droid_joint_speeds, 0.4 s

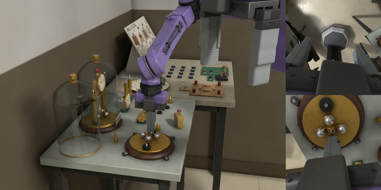R joints 83 79 69 113 -82 -77 9, 407 -362 61, 1 -1 -100, 77 -63 1, 0. L joints 142 19 46 81 -8 -99 69, 527 127 415, 0 0 -100, 0 -100 0, 94. Torso joints 817. Base. Camera 836 473 551, -40 -84 -37, -90 44 -2

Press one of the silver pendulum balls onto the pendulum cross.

[0.10, 0.02, 0.01, 0.19, 0.04, -0.15, 0.21, 1.00, 0.04, 0.04, 0.00, 0.07, -0.02, 0.02, 0.01, 0.00, 0.001, 0.000, 0.000, 0.004]
